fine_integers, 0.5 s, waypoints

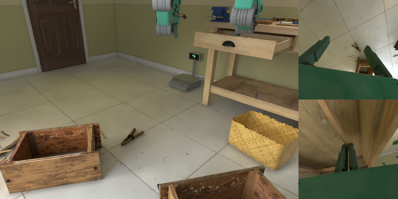R 507 -41 798, -5 42 -91, -98 14 12, 6. L 286 356 809, 8 -2 -100, -75 -66 -5, 104. Base. Camera -1169 -617 1067, 69 59 -43, 65 -76 0
50659,-4131,79800,-18400,21822,5246,575,28604,35638,80902,-28409,12982,-1304,10400,0,0,0

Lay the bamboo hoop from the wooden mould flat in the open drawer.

51316,-4196,73351,-18304,21149,3902,0,28569,35651,80897,-28418,12984,-1300,10400,-16,3,-2
